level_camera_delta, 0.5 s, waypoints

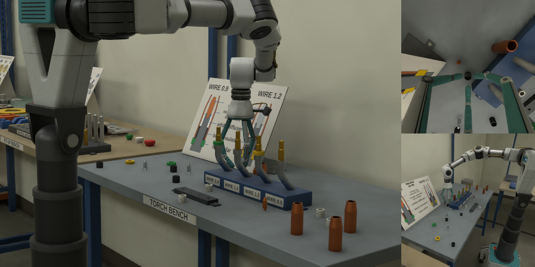R 123 435 1996, 0 100 0, -70 0 -71, 32, tips 0 -22 199, 19 11 200, -19 11 200. Base. Camera 482, 0 17 99, 100 -1 0

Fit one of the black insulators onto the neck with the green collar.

R500531501500500500501t500500500i500500500m500500500
